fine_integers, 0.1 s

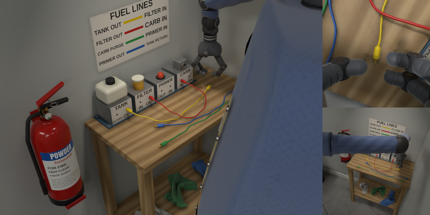R 443 -989 85, -2 0 -100, 100 -2 -2, 24, tips 0 -24 159, 15 23 160, -15 22 160. Base. Camera 64 424 919, 34 -75 -57, -92 -39 -4
44291,-98893,8471,-22356,-21868,146,2426,0,-2402,15864,1517,2302,15966,-1517,2245,15992,0,0,0

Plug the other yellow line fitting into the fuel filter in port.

44466,-98774,5371,-22453,-21781,123,2407,0,-2478,15869,1517,2377,15941,-1517,2312,15978,1,0,-1
